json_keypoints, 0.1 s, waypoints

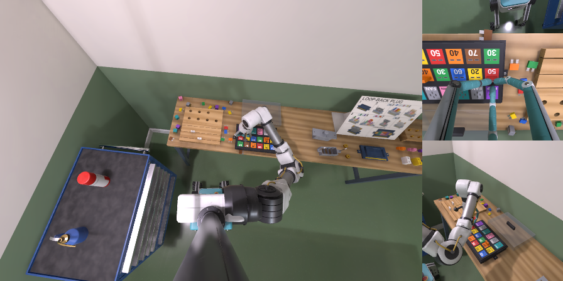R 470 -223 66, 14 -1 -99, 61 79 8, 9, tips 0 -9 198, 9 5 198, -11 7 200. Base. Camera 32 -6 1083, 36 0 -93, -1 -100 0
{"arm": {"points": [452.8, -221.3, 185.1, 461.5, -234.3, 65.3, 478.9, -211.7, 67.5], "thumb": [0.0, -9.5, 197.9], "index": [8.6, 4.7, 197.8], "middle": [-11.2, 6.6, 199.5]}, "base": [0.0, 0.0, 0.000]}

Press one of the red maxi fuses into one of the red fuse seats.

{"arm": {"points": [452.9, -222.0, 176.4, 454.9, -243.0, 55.8, 483.7, -205.2, 59.2], "thumb": [0.0, -23.5, 202.9], "index": [21.0, 11.9, 203.0], "middle": [-11.1, 6.8, 199.5]}, "base": [0.2, 0.2, 0.000]}
